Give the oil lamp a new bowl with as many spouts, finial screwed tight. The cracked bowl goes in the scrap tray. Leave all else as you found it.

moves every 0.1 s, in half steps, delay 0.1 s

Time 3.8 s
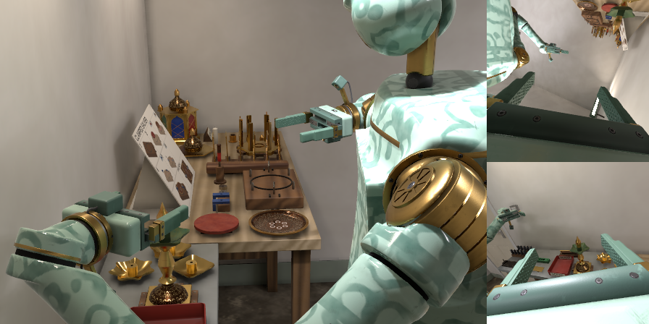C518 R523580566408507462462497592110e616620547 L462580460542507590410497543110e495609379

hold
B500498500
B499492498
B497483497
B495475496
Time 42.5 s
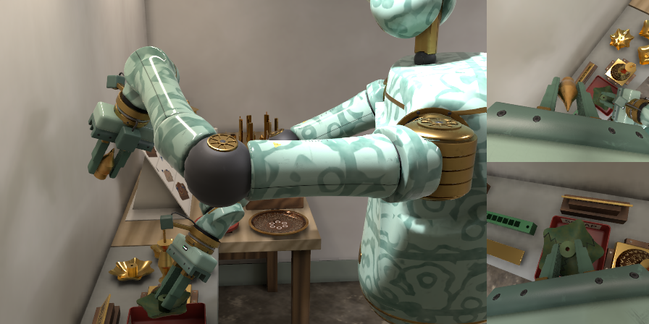C518 R456652509444577469451500587025e523598587 L433583507449584520581538545029e490558434

R504506501
hold
hold
R502504502
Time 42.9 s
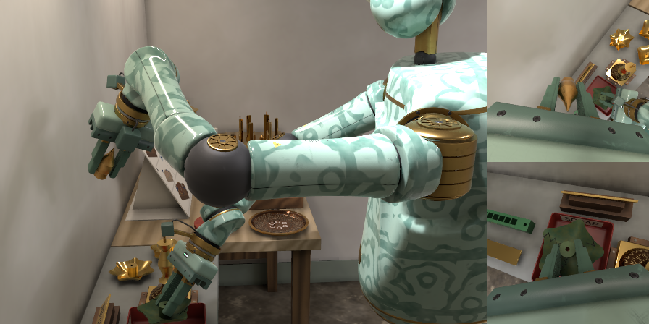C518 R456655508444577469451500587025e524600586 L433583507449584520581538545029e490558434

R501514504
R503526507
R503534505
R504540503
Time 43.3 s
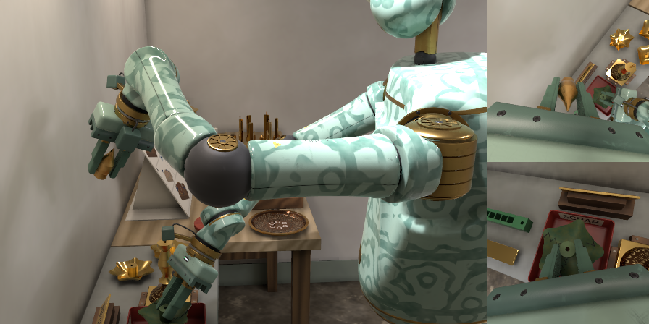C518 R456658509444577469451500587025e525601586 L433583507449584520581538545029e490558434

R502536500
R502528500
R502518500
R504512501
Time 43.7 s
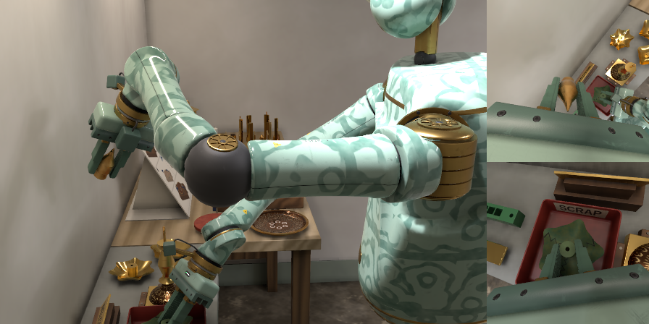C518 R456666509444577469451500587025e527606584 L433583507449584520581538545029e490558434

R502506500500500500514
hold
hold
hold
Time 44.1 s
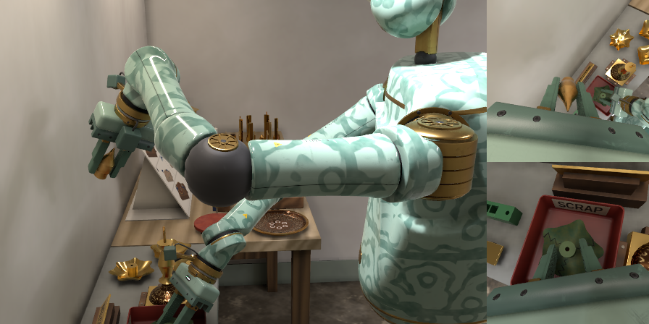C518 R457668509444577469451500587039e528607583 L433583507449584520581538545029e490558434

R502500500
hold
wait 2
R500488500
R500476500
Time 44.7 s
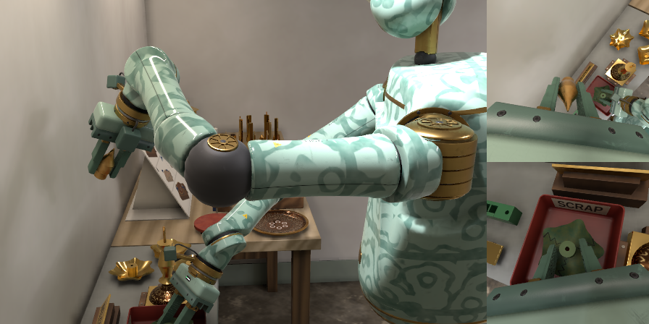C518 R457668509444577469451500587039e528607583 L433583507449584520581538545029e490558434

R500462500
R503454505
R515458531500506498500e493472543
R529464559500512498503e491456565
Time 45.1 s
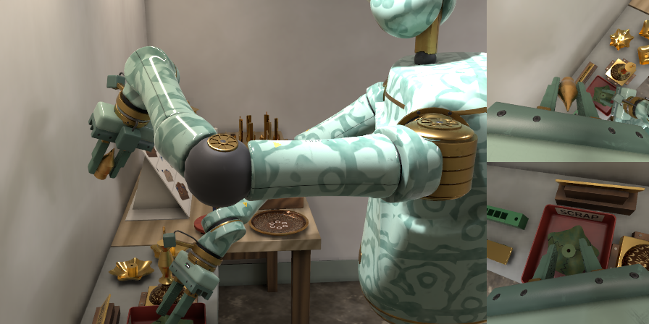C518 R457660510444577469451500587039e526603586 L433583507449584520581538545029e490558434

R538466581500516498500e491432582
R544464592501520496500e491410582
R547464597501522496500e492392576
R545464598500522498500e494380562
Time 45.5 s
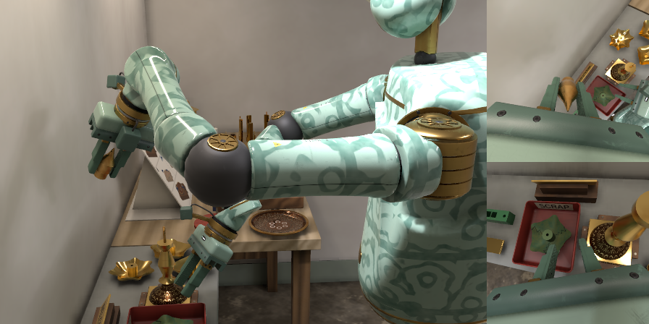C518 R465653528442578477463500593039e525590602 L433583507449584520581538545029e490558434

R538468605500522498500e498374548
R527472608503522496500e500364526
R510482613503522496500e514402529
R490490614502522498500e536472552
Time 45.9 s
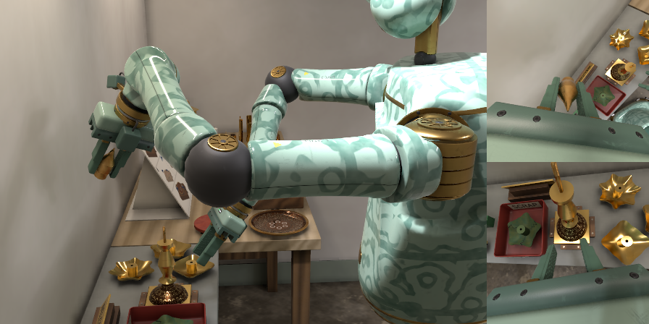C518 R472647550440579486478500598042e524564612 L433583507449584520581538545029e490558434

R472506611500522500500e547524562
R456514606500520500503e539532547
R447516601502518502500e526522528
R446518599502518502500e514514514
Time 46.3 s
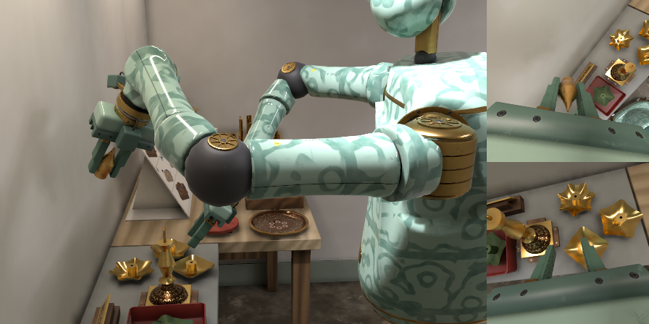C518 R465648573439579496493500600045e532564623 L433583508449584520581538545029e490558434

R446518599502518502500e507512507
R448516597499518504500e505514505
R451518589499518504500
R457518576501514504500
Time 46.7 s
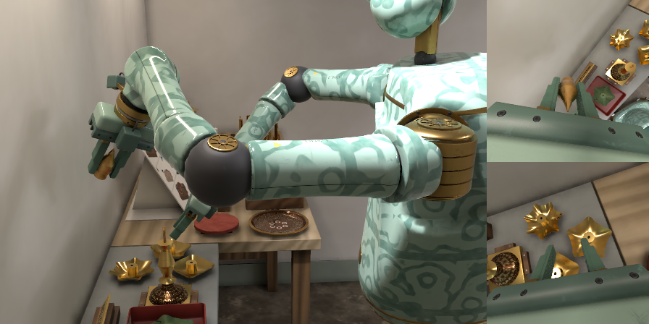C518 R453653594437578504507500600045e534567626 L433583507449584520581538545029e490558434

R474522546502508502500
R491524517
R500516502
R500504500
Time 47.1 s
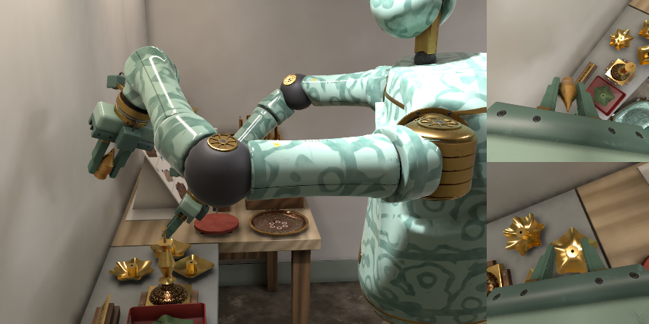C518 R448658602437577508512500599045e534571625 L433583507449584520581538545029e490558434

hold
hold
R502512500
R502526502500500500496
R502538502
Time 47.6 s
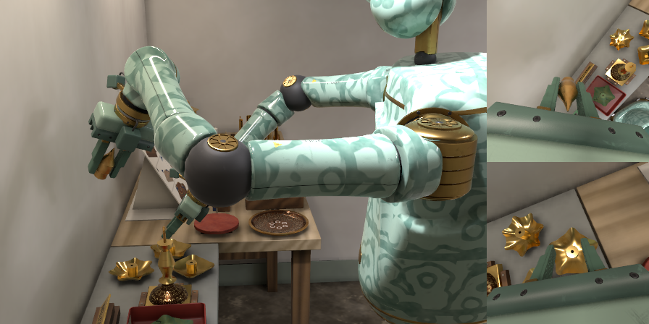C518 R447659603437577508512500599045e534573624 L433583507449584520581538545029e490558434

R500542502
R500536500e492526485
R502528500
R502514500
